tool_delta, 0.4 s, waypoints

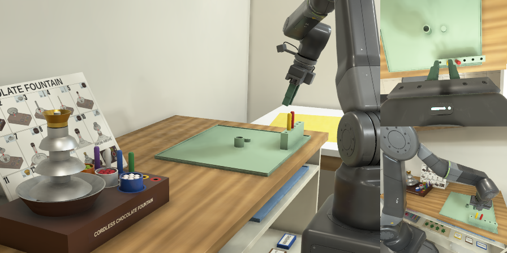R 310 296 1575, -31 94 15, 47 1 88, 22. Base. Camera 1296, 0 23 97, 100 0 0

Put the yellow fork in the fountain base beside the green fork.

R493516506499500500500 B500500500
